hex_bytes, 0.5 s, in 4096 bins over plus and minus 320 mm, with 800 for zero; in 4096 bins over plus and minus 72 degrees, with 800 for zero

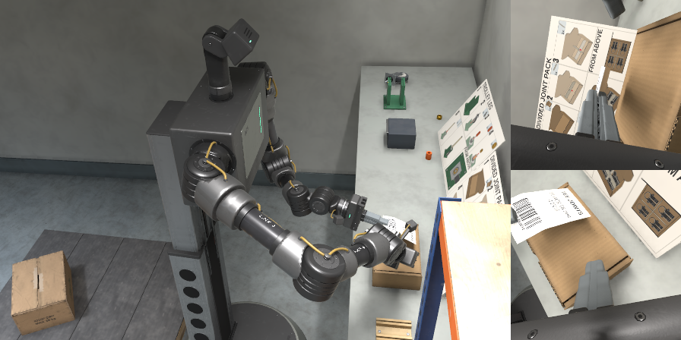R 347 1250 1142, 37 77 53, 82 0 -57, 0. L 315 1240 1277, 90 17 -40, -17 98 3, 0. Base. Camera 1394, -5 62 79, 100 7 0

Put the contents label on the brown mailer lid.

800800800800800800FF582D81680E800800800FFF800800800
